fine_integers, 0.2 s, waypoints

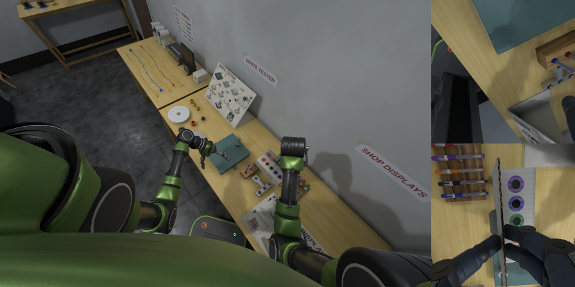R 489 -202 290, -1 6 -100, -81 58 4, 0, tips 0 -9 144, 12 6 146, -12 5 146. L 441 113 188, -15 -40 -91, 39 -86 31, 126, tips 0 75 145, 12 -74 147, -12 -74 147. Base. Camera 98 18 1020, 48 13 -87, 26 -97 0
48909,-20180,29014,-14236,27749,930,0,0,-896,14449,1151,636,14591,-1151,545,14602,44138,11311,18780,27008,5182,-3186,12610,0,7473,14549,1152,-7407,14654,-1151,-7371,14658,0,0,0

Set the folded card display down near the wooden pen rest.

51063,-25869,25647,-13970,28146,593,11,0,-207,14143,1151,85,14374,-1152,-67,14398,44123,11299,18788,27011,5181,-3182,12610,0,7441,14588,1152,-7410,14652,-1151,-7361,14661,-3,2,-1
